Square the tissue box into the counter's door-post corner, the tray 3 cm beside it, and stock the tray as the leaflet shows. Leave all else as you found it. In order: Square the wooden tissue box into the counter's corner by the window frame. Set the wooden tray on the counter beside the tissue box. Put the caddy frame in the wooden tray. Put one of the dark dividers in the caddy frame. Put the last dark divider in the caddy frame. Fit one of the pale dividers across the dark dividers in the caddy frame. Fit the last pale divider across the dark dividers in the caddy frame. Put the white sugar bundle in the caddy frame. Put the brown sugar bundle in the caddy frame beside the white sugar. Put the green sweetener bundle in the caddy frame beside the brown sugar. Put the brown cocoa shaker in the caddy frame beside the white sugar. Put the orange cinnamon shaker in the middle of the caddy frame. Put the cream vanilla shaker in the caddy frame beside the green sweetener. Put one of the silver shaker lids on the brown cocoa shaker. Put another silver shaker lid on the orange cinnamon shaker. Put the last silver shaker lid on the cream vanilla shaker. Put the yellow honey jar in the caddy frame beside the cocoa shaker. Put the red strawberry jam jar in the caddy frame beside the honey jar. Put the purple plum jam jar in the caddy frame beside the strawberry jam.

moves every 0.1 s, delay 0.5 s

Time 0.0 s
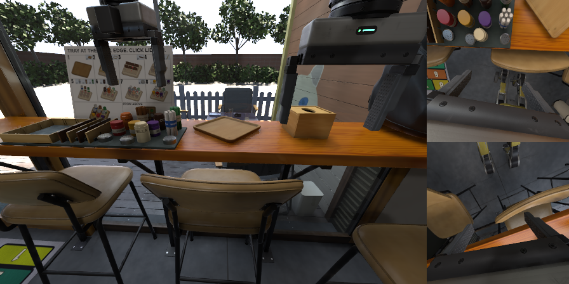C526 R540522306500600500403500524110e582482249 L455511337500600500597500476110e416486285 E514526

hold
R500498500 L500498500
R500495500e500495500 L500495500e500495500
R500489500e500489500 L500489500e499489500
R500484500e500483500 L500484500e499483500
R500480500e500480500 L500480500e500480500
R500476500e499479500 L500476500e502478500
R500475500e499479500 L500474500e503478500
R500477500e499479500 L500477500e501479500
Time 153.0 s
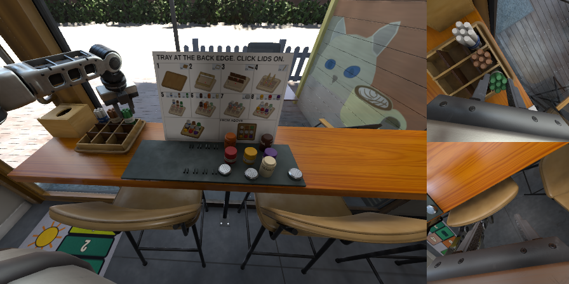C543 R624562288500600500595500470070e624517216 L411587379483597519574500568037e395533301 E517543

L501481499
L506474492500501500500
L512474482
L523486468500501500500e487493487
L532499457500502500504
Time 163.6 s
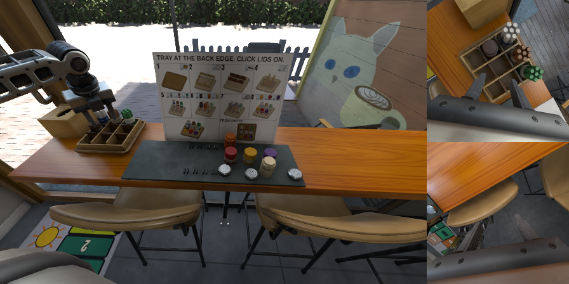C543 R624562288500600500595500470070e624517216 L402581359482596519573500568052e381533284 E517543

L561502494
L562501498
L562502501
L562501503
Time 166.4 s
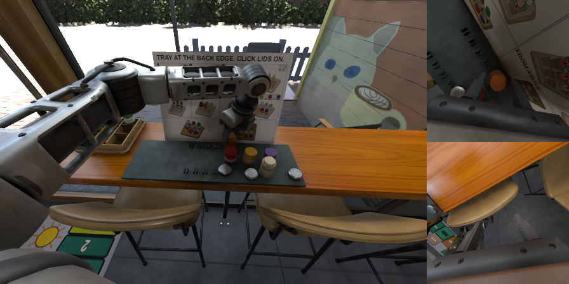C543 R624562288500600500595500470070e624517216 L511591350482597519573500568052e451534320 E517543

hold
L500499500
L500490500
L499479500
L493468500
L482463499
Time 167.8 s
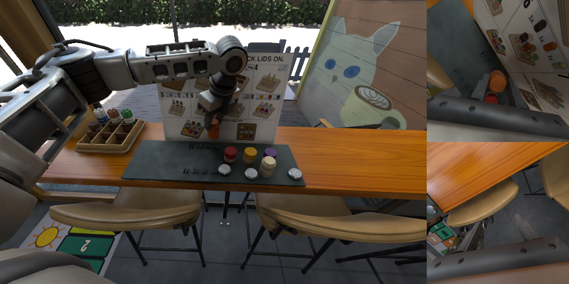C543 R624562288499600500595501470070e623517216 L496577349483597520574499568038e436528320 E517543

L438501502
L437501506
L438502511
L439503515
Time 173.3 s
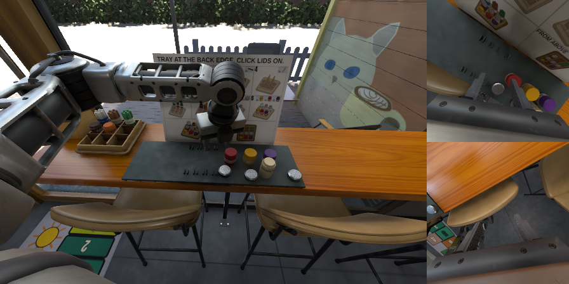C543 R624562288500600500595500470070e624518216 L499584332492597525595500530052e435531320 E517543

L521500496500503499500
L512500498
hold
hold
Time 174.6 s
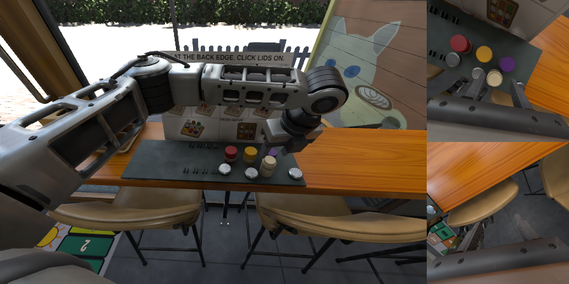C543 R624561288500600500595500470070e624517217 L539583322497597525599500513052e469531316 E517543

L500502500500500500460
L500500500500500500460
L500500500500500500490
L500500500500500500490
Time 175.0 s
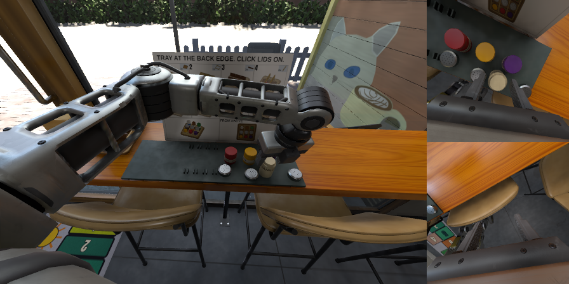C543 R624562288500600500595500470070e624517216 L538591322497597525599500513052e468535317 E517543

L500500500500500500490
L500498500
L500489500
L499478501
L491468502500499500500
L480464505500498500500
L462475509500495500500e464486508
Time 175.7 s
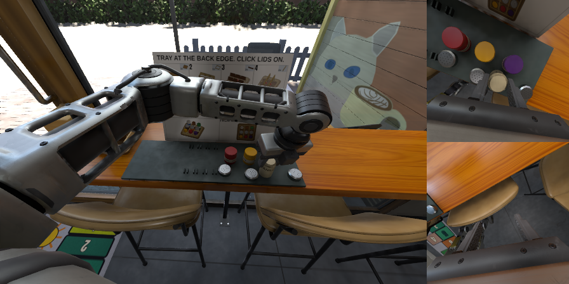C543 R624562288500600500595500470070e624517216 L538592322497597525599500513038e468535317 E517543

L445490513500492501500e451491508
L437498515500491501500
L436500515500491501500
L436500515500491500500
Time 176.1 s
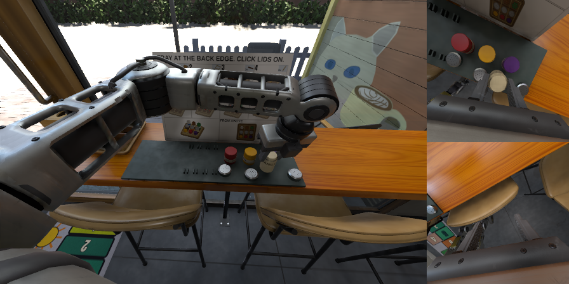C543 R624562288500600500595500470070e624517216 L537586322497597525599500513038e466532317 E517543

L436501515500492500500
L436501515499492501500e443502486
L437501515499491501500e445500481
L437501515500491501500e446499476
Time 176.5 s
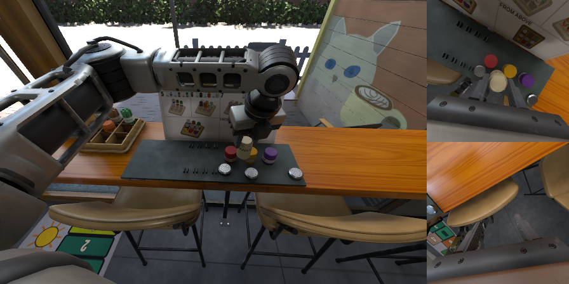C543 R624561288499600500595500470070e624517216 L515576327494597525597500523038e447527320 E517543

L437500515500492501500
L437499516500492500500
L437501517500491500500
L438501519500491501500
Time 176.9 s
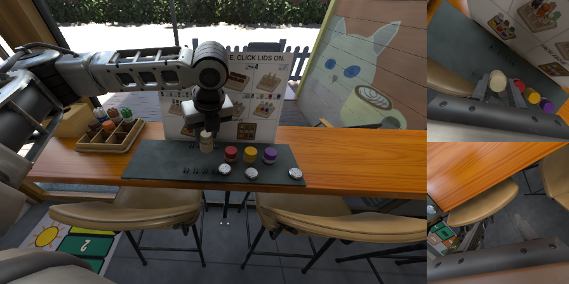C543 R624561288499600500595501470070e624517216 L491576333492597525594499534038e421528316 E517543

L440502522500491501500
L442503527500491500500
L443504530500492500500
L448505532501492501500
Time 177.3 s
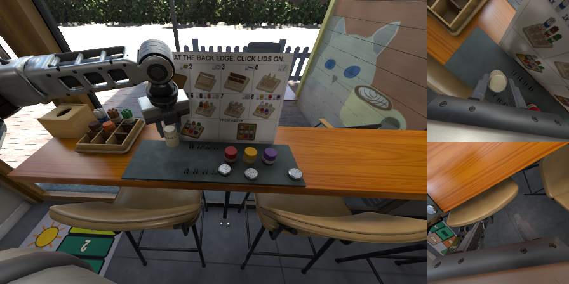C543 R624562288499600500595501470070e624517216 L460577340488597523589500547038e399530305 E517543

Re500500499 L454505532501492501500e499498498
L466504526501494500500
L478502519501497500500
L488501511500498501500
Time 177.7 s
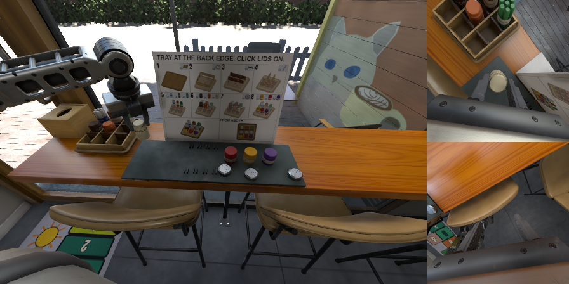C543 R624562288499600500595501470070e624517216 L434578350485597521581500558038e387532293 E517543

L495500506
L498500502
hold
hold
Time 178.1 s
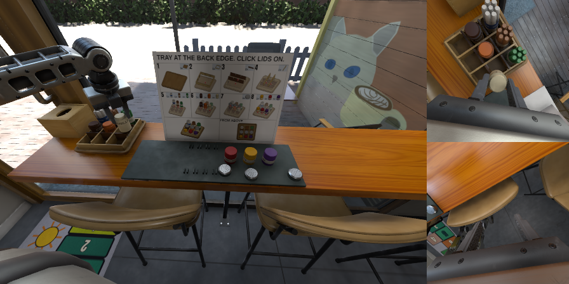C543 R624562288500600500595500470070e624517216 L414580362483597519575500567038e385532291 E517543

L501500500
hold
hold
hold
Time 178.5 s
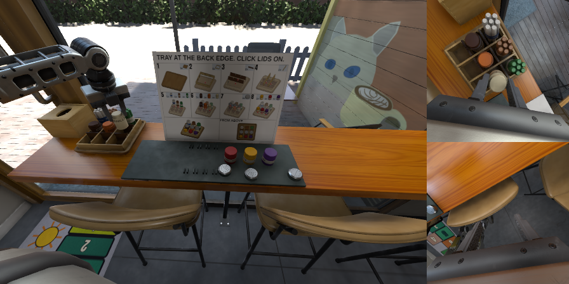C543 R624562288500600500595500470070e624517216 L411581366482597519573501568038e386532292 E517543

L500507500
L500514500
L499520500
L500521500
L500517500
L500512500
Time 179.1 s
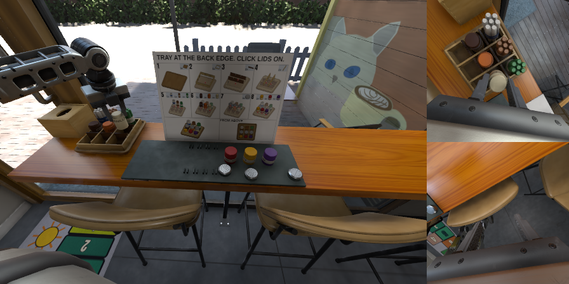C543 R624562288500600500595500470070e624517216 L411581366482597519573500568038e386532292 E517543

L500507500
L500504500500500500510
hold
hold
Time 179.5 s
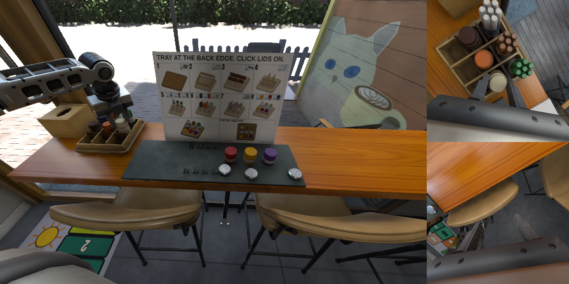C543 R624562288500600500595500470070e624517216 L411588366482597519573500568038e386534292 E517543

hold
L500499500
L500490500
L502481498
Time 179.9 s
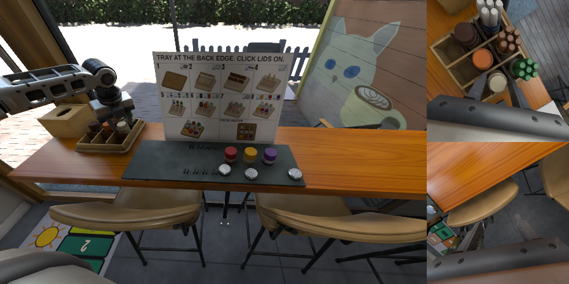C543 R624562288500600500595500470070e624517216 L411592366482597519573500568048e386535292 E517543

L508475493500502500500
L518474486500503500500
L532486475500505500500
L543499466500508500504
Re500500499 L549506464500509500500e501498501
L552506466500509500500
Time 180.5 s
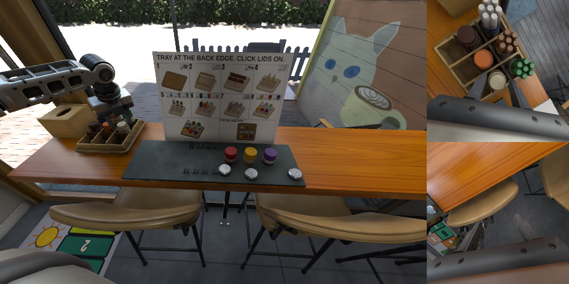C543 R624562288500600500595500470070e624517216 L411588365482597519573500568048e386534292 E517543

L555505470499509500500
L557504474499509499500
L559503478499509499500
L559503480499509500500e533499531
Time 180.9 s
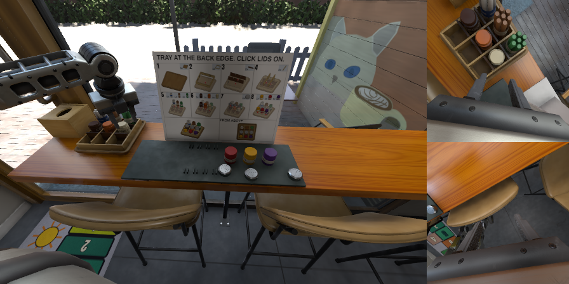C543 R624562288500600500595500470070e624517216 L424582356484596521579500562048e385533290 E517543

L560503481500509500500e539498532
L560503480500509500500e543499530
L559503480500509499500e547501527
L559502481500509499500e550501524
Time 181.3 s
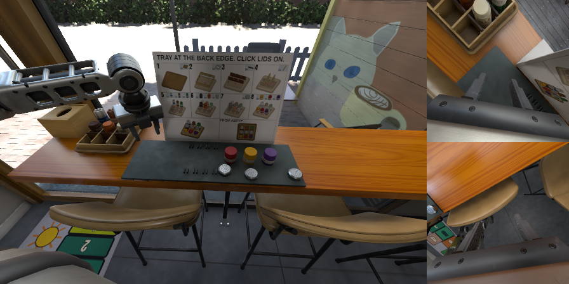C543 R624562288500600500595500470070e624517216 L447584343487596523586500551052e390533297 E517543

L557503481500509500500e552501520
L553502483500508500500e550501515
L541502486500506499500e539501508
L529501490499504499500
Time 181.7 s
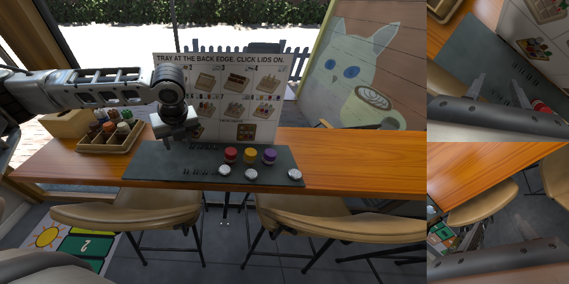C543 R624562288500600500595500470070e624517216 L473586334489596524592501539052e407533310 E517543

L517501494499503499500
L510500497500502500500
hold
hold
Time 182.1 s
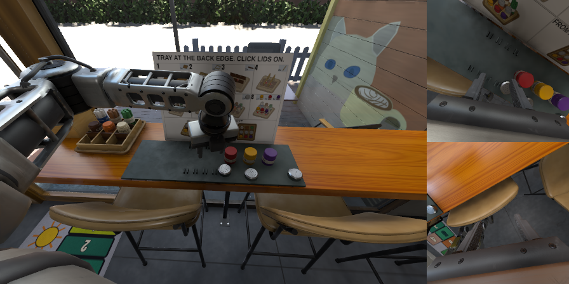C543 R624562288500600500595500470070e624517216 L497586326492596525596501526052e429533319 E517543

hold
hold
hold
L499509500
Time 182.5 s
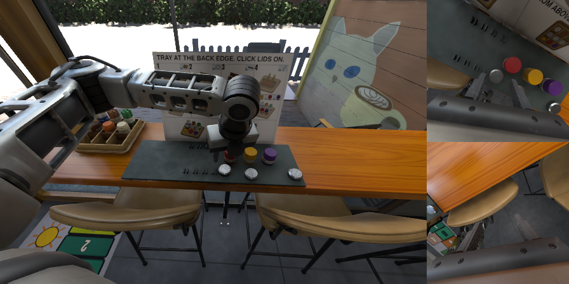C543 R624562288500600500595500470070e624517216 L506587323494597525598500522052e438533320 E517543

L498518499
L498525499
L500527500
L500523500
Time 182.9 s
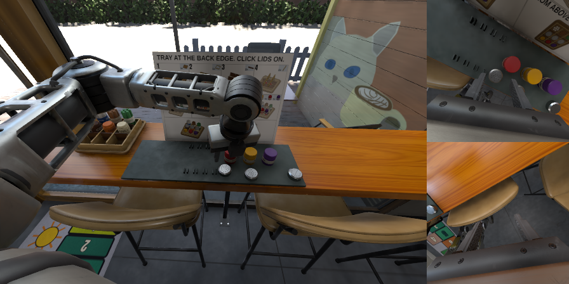C543 R624562288500600500595500470070e624517216 L506587323494597525598500522052e438533320 E517543

L500516500
L500510500
L500507500500500500460
L500507500500500499460
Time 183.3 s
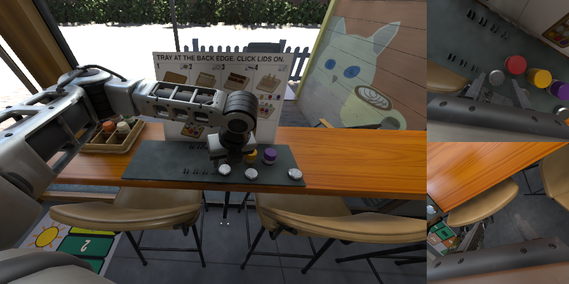C543 R624562288500600500595500470070e624517216 L506595323494597525598500522052e438537320 E517543

L501507501500500499461
hold
hold
hold
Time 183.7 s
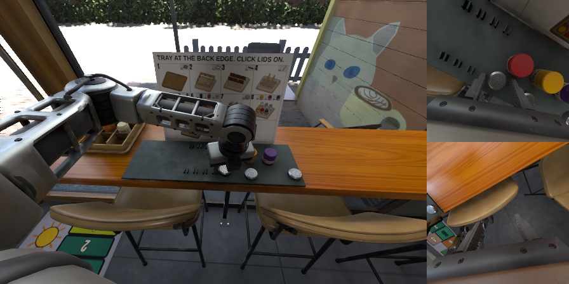C543 R624562288500600500595500470070e624517217 L506600323493596526598501522050e438541320 E517543

L501505501
L501496501
L500485501e495488501
L494470502
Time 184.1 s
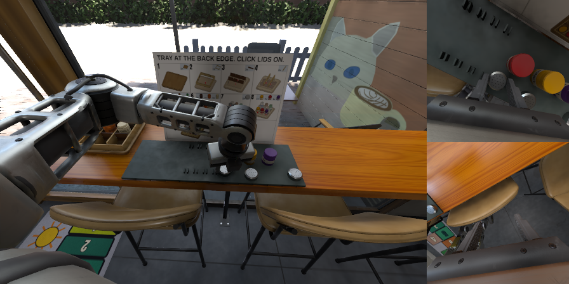C543 R624562288500600500595500470070e624517217 L506600323493596526598501522039e439541320 E517543

L485462504500498500500
L467470511499496500500
L450484517499494501500
L442492520500493501500
L441493520500492500500e448496479
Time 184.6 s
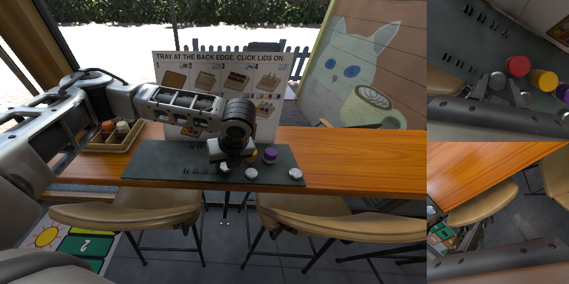C543 R624561288500600500595500470070e624517216 L505595323495596526598500522039e438537320 E517543

L441493520500492500500e450496475
L441494519500493501500e454495472
L441495519500493501500
L442494520500492500500
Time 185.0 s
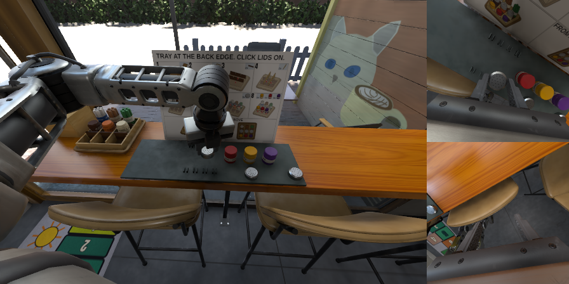C543 R624561288499600500595501470070e623517217 L492584327493597525596500527039e424532317 E517543

L442495521500492500500
L441496521500493501500
L441497521500493501500
L442497522501492500500
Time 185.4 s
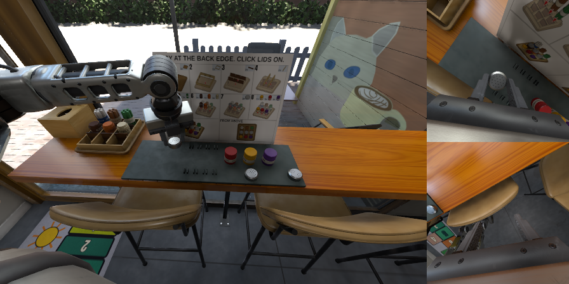C543 R624562288500600500595500470070e624517216 L467582336490597524593500537039e402531307 E517543

L442498522501492500500
L442500522500493501500
L442501523500493501500
L443501524500493500500
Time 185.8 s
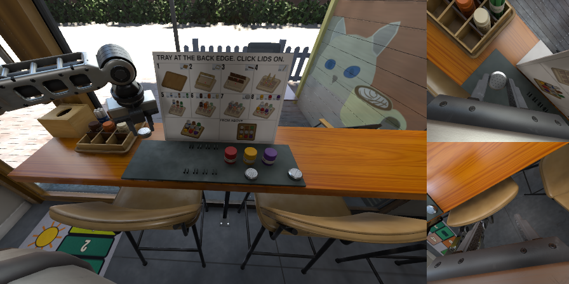C543 R624562288499600500595500470070e624517216 L441580344488597522588500547039e387532294 E517543

L445501522501493500500
L449501520501493501500
L461500516501495501500e503497505
Re499497500 L474500512500497501500e503496505
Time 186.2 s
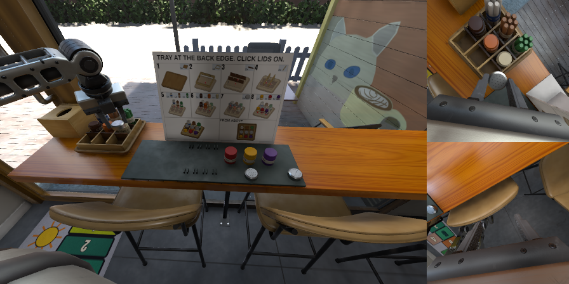C543 R624562288500600500595500470070e624517216 L413579355485597521581500558039e381532285 E517543

L486500507500498501500
L493499504
L497500502
hold
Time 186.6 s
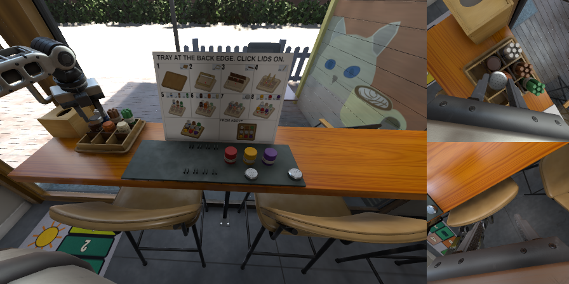C543 R624562288500600500595500470070e624517216 L390580364483597519575500566039e380533284 E517543

hold
hold
hold
L501507500
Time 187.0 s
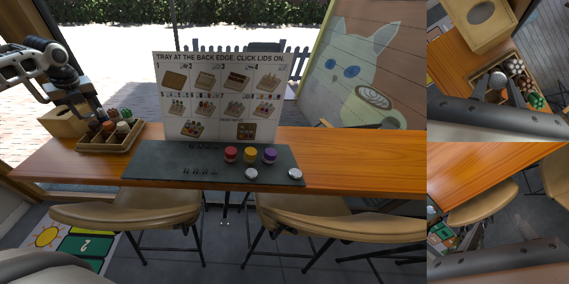C543 R624561288500600500595500470070e623516216 L384579367482597519573500568039e381531285 E517543

L501514500
L501515500
L500512500
L500511500
L500510500
L500510500
